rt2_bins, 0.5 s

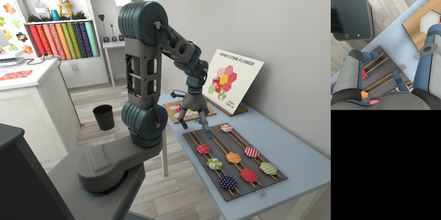R 421 -230 57, 0 0 -100, 67 -74 0, 59, tips 0 -39 157, 124 0 138, 0 39 158, -124 0 138. Base. Camera -216 -325 526, 80 29 -52, 31 -95 -4

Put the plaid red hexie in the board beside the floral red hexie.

0 59 85 125 129 128 137 161 128 128 128 128 128 128 128 128 128 128 128 128 128 128 128
